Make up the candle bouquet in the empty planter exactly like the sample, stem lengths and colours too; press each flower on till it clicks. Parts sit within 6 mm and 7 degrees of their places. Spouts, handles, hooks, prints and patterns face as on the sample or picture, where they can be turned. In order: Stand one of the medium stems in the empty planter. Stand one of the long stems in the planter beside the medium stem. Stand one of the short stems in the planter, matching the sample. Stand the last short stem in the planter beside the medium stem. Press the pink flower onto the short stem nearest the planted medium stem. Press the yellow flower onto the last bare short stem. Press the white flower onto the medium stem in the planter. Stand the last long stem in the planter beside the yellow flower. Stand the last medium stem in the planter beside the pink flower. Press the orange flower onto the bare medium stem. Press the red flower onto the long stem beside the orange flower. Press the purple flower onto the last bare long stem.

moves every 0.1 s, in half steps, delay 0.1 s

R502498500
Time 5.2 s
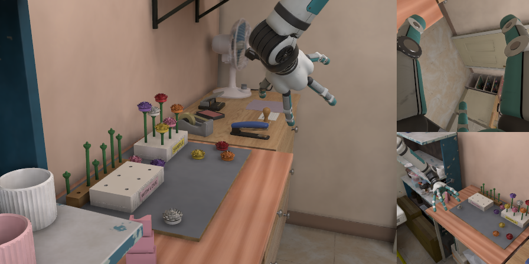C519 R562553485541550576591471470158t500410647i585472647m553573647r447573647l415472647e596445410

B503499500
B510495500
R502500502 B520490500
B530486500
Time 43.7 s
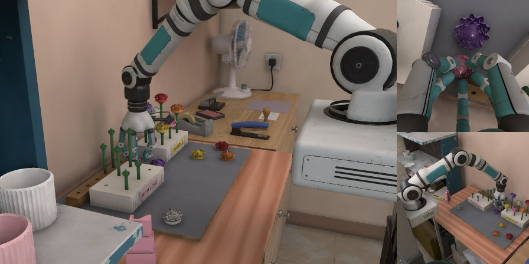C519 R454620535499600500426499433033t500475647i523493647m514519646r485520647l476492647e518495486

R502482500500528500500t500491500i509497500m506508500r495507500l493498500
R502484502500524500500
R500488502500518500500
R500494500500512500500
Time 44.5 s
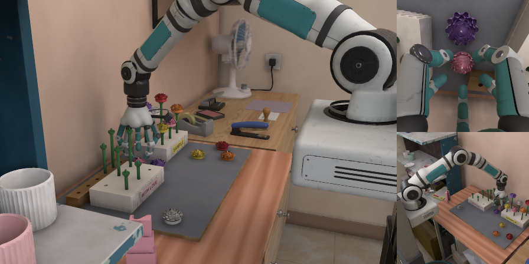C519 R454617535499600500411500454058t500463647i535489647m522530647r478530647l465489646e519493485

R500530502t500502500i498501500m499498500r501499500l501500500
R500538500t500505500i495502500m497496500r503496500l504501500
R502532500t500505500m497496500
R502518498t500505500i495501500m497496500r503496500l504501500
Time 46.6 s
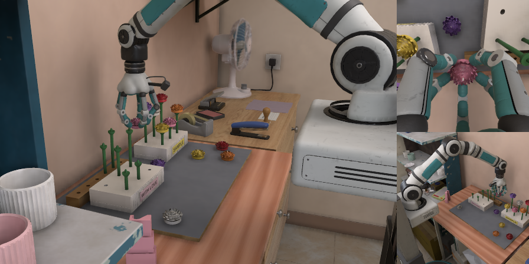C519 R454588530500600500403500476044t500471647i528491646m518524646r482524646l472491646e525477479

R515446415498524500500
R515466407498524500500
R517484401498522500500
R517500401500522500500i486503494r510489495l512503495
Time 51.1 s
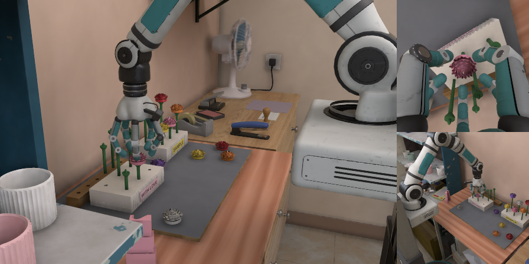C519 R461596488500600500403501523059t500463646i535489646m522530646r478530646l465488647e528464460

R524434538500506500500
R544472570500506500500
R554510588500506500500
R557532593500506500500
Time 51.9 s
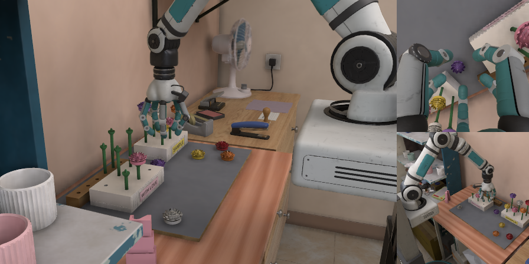C519 R478593518500600500405500531061t500462646i536488646m523531646r478531647l464488646e538462470

R558540589500506500500
R556538589500506500500
R556540589502506500500
R556540587
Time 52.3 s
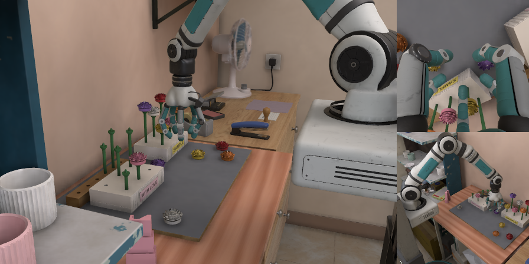C519 R489602538500600499406500535061t500462646i536488646m523531646r478531647l464488646e539468482

R552544580502504500500
R545548570502506500500
R530548546
R515540522500504498500
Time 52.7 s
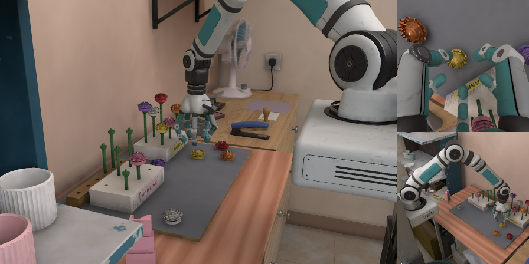C519 R499612554499600500408500538061t500462646i536488646m523531646r478531647l464488646e541477494

R505524505
R502506500502500500500
hold
hold
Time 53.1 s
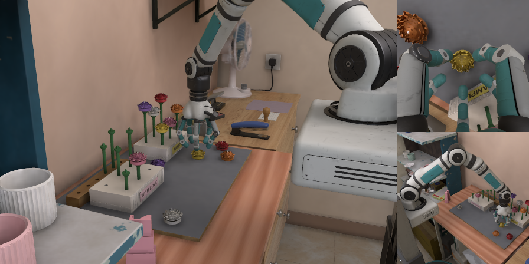C519 R500617556500600500408500539061t500462646i536488646m523531646r478531647l464488646e541482497

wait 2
R501498496
R499498496
R499498496
hold
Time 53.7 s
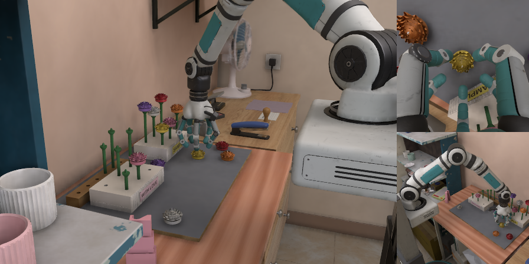C519 R500617556500600500408500539061t500462646i536488646m523531646r478531647l464488646e541481497

hold
R502498498
R504508499
R504524499500502500500
R504534499t500503500i498501500m498498500r502497500l503501500
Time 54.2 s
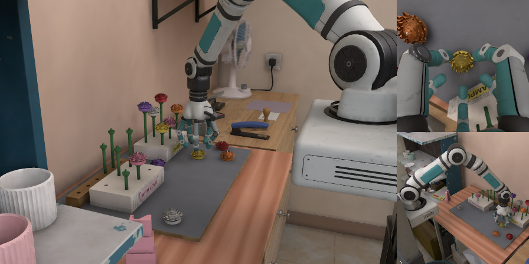C519 R500617556500600500408500539061t500462646i536488646m523531646r478531647l464488646e541482497

R504538499t500504500i496502500m497497500r503496500l504501500
R502528498t500504500r503496500l504501500
Rt500504500i496501500m498497500r503496500l504501500
Rt500504500i496501500m498497500r503496500l504502500
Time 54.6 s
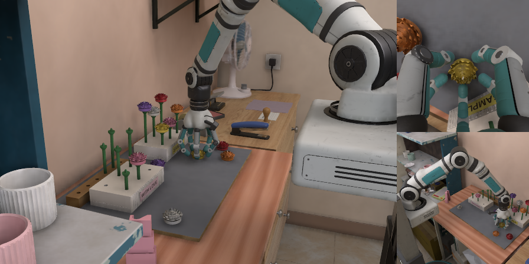C519 R500625556500600500408500540053t500466646i533489646m521528646r480528647l467489646e539486500

Rt500504500i496501500m498497500r503496500l504502500
Rt500502500i496501500m498497500r503496500l504502500
Rt500499500i496501500m499499500r500500499l505501500
Rt500503499i497501499m498497499r503496498l504501499
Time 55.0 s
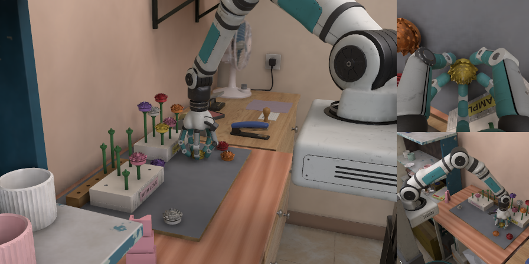C519 R500625556500600500408500540047t500469647i529490647m519526647r482525647l471491647e539486500

Rt500508497i492503496m495493497r506491496l508502496
R500488498t500511496i487505494m492489495r509487494l513504494
R499468494500502500500m492489495l513504494
R490448479500504500500i488504495m492490495
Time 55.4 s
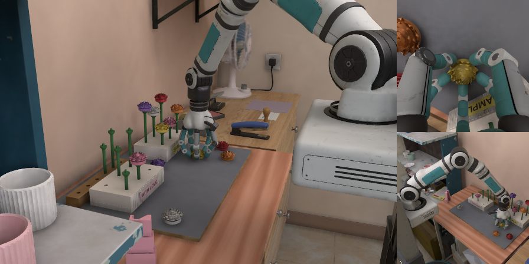C519 R500624556500600500408500540044t500470646i528491646m518525646r483524646l472491646e539486499

R476436453500506500500
R464436432500508500500
R457442418500508500500
R454450414498506500500
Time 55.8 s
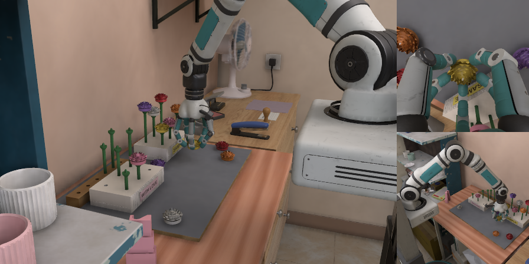C519 R496613547500600500410500544044t500470646i528491646m518524646r483524646l472491646e539476492

R450456413498504500500
R450460413500504500500
R451460411500506500500
R453460409498506500500
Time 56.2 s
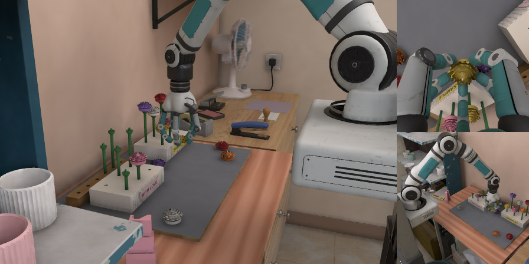C519 R484602526500600501412500548044t500470646i528491646m518524646r483524646l472491646e537466476

R453462409498506500500
R453462411500508502500
R450462413500508502500
R450462413498506500500
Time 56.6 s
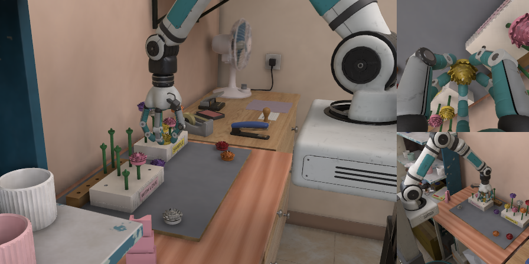C519 R474594507500600501415500553044t500470646i528491646m518524646r483524646l472491646e536461465

R453464411498504500500
R451470409500506502500
R452480407500508502500
R454502416498508500500
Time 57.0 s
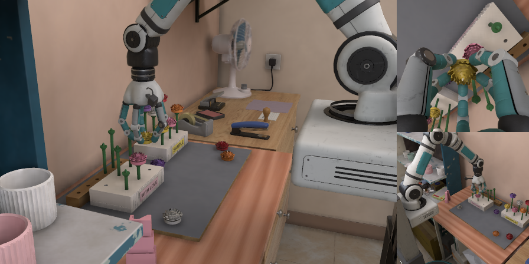C519 R463587487500600501417500556044t500470646i528491646m518524646r483524646l472491646e534458455

R459530427498508500500
R471548448498508500500
R487548475500506502500
R499534494500504502500
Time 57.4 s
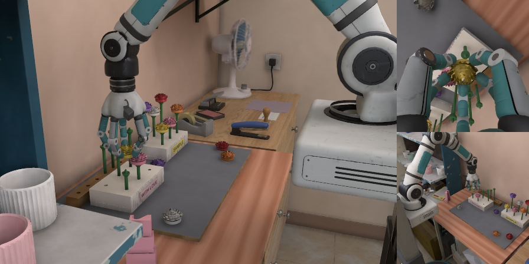C519 R456593474501600500421501561044t500470646i528491646m518524646r483524646l472491646e528462452

hold
hold
hold
hold
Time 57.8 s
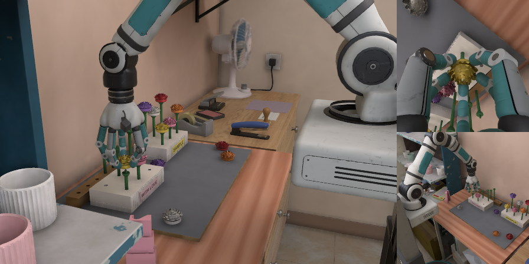C519 R455598473500600500422500562044t500470646i528491646m518524646r483524646l472491646e526464452

hold
R503498505
hold
hold
hold
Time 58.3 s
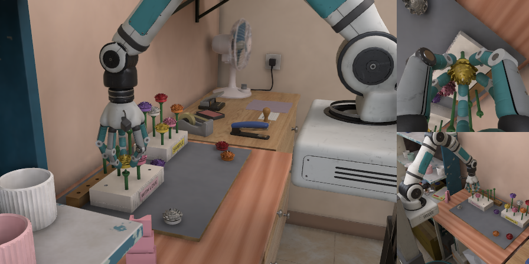C519 R455598473500600500422500562044t500470646i528491646m518524646r483524646l472491646e526464453

R504504501
R506508499
R504510499
R502510500m491491495l513503494
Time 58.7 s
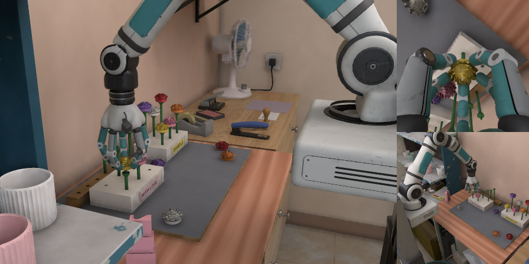C519 R456599473500600500422500562044t500470646i528491646m518524646r483524646l472491646e525464453

R504512501
R504512501
R504512501
R502510500
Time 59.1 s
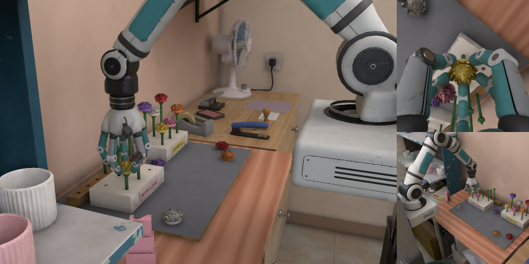C519 R456602473500600500422500562044t500470646i528491646m518525646r483524646l472491646e524466453

R502510500
R504512501
hold
hold
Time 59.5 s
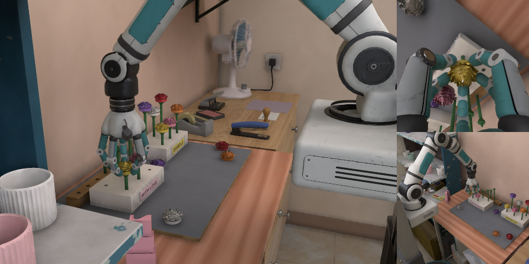C519 R456603473500600500422500562042t500471646i527491645m517524645r483523646l473491645e523467453

R504506501i489502495r509491495l511503495
hold
R504504501t500506498i491502497m494493497r507493497l508503497
R504500501t500502499i497501499m498498499r502497499l503501499
R504496501t500499500i500500501m500501500r499500500l500499500
R504496501i501500500m500501500
Rt500499500i501500500m500501500r500501500l500499500
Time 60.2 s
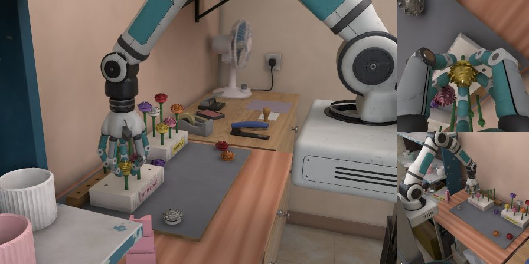C519 R456603473500600500422500562045t500470646i528491646m518525646r482524647l472491646e523467453

Rt500499500m501501500r500501500l499500500
Rt500497500i503499500m502502500r499502500l497499500
Rt500495500i506498500m503504500r496505500l494498500
R502494500t500495500
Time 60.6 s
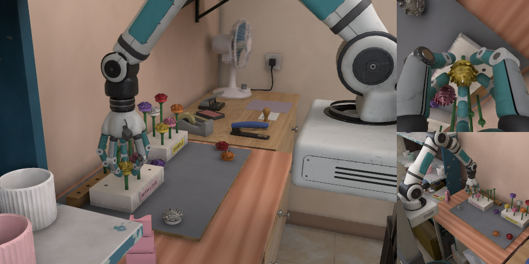C519 R456603473500600500422500562049t500467646i531490646m519527646r481525647l470490646e523466453

R502478500i503499501l496499501
R506460499m501501501r499502500
R525446489i501500501
R545444475t500499500i501499500m501501500r499502500l499500500
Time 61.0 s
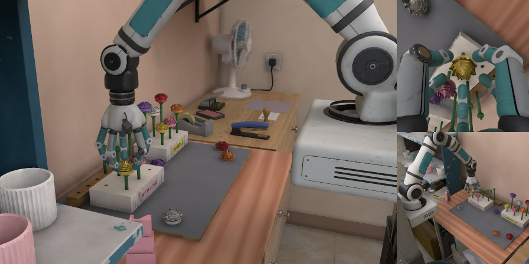C519 R456597473500600500422500562058t500463646i535489647m522530646r478530647l465489646e526464453

R564464461m501501500l499500500
R580490455t500499500
R584516454i501500500
R578532454
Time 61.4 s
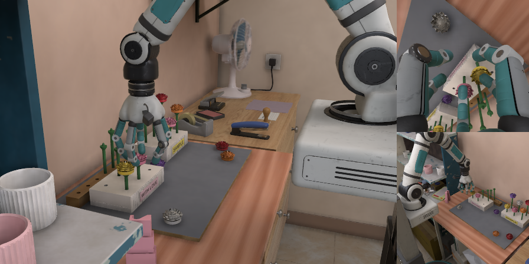C519 R473593463500600500422500562061t500462646i536488647m522531646r477531647l464488646e539454447

R569552460
R557568468
R540578478
R525578489
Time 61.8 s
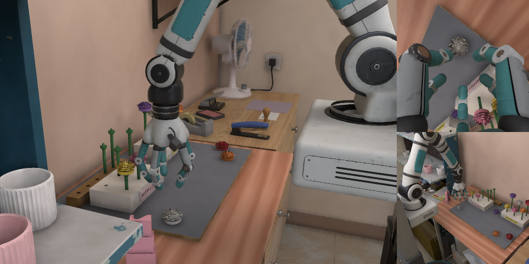C519 R484604456500600500422500562061t500462646i536488647m522531646r477531647l464488646e537454446

R513564495
R509544498
R504520501
R504504501
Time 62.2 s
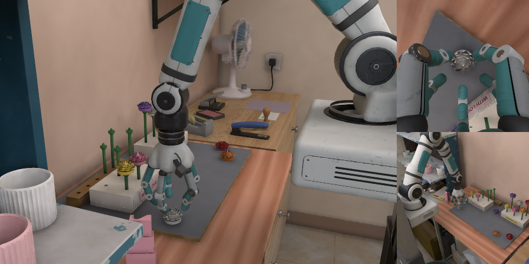C519 R486617455500600500422500562061t500462646i536488647m522531646r477531647l464488646e528461447

hold
hold
R502516500
R502532500500498502500t500501500i498501500m499499500r501499500l501500500
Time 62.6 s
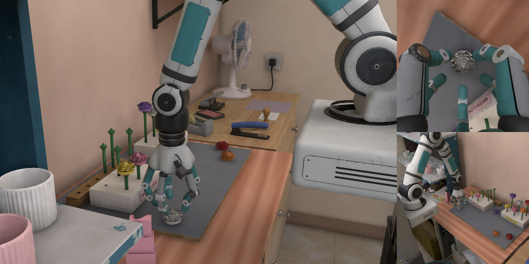C519 R486617455500600500422500562061t500462646i536488647m522531646r477531647l464488646e527461447

R502538500t500504500i495502500m497496500r503496500l505501500
R502532502
R502518500500500500500t500504500i495502500m497496500r503496500l504502500
Rt500504500i495501500m497496500r503496500l504502500
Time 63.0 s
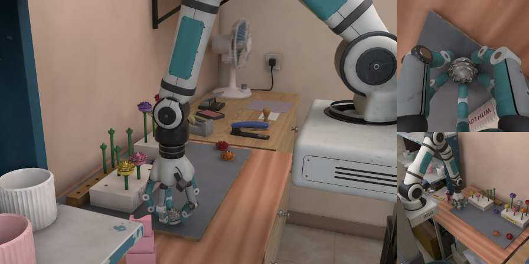C519 R486625455500600500421500561053t500466646i532490647m520527647r480528647l468489647e522466448

Rt500504500i495501500m497496500r503496500l504502500
Rt500504500i495501500m497496500r503496500l505501500
Rt500501500i499500500m499499500r501499500l501500500
Rt500503498i494502497m496495497r504495497l506502497
Rt500507497i489504495m493490495r507491495l511503495
